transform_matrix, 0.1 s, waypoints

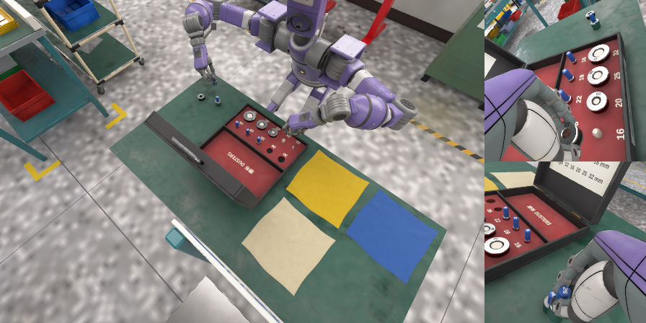R 445 -237 142, -20 32 -93, 85 53 0, 6, tips 15 35 124, 24 56 126, 6 57 125, -10 43 56. L 448 224 132, 0 0 -100, -49 87 0, 23, tips 16 -27 124, 24 -65 126, 6 -65 125, -10 -43 55. Base. Camera 980 413 919, -33 -30 -89, -66 75 -1
right matrix: -0.488 0.850 -0.199 0.445 0.789 0.527 0.316 -0.237 0.374 -0.003 -0.928 0.142; gripper: 0.006; thumb: 0.015 0.035 0.124; index: 0.024 0.056 0.126; middle: 0.006 0.057 0.125; ring: -0.010 0.043 0.056
left matrix: -0.871 -0.492 -0.001 0.448 -0.492 0.871 0.003 0.224 0.000 0.003 -1.000 0.132; gripper: 0.023; thumb: 0.016 -0.027 0.124; index: 0.024 -0.065 0.126; middle: 0.006 -0.065 0.125; ring: -0.010 -0.043 0.055
base: 0.000 0.000 0.000

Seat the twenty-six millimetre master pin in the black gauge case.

right matrix: -0.489 0.851 -0.193 0.445 0.792 0.525 0.313 -0.238 0.367 0.000 -0.930 0.142; gripper: 0.000; thumb: 0.018 0.051 0.119; index: 0.022 0.046 0.122; middle: 0.006 0.050 0.122
left matrix: -0.878 -0.479 -0.004 0.448 -0.479 0.878 -0.001 0.224 0.004 0.001 -1.000 0.133; gripper: 0.008; thumb: 0.018 -0.044 0.119; index: 0.022 -0.055 0.122; middle: 0.006 -0.059 0.123; ring: -0.010 -0.042 0.056
base: -0.001 0.008 0.000
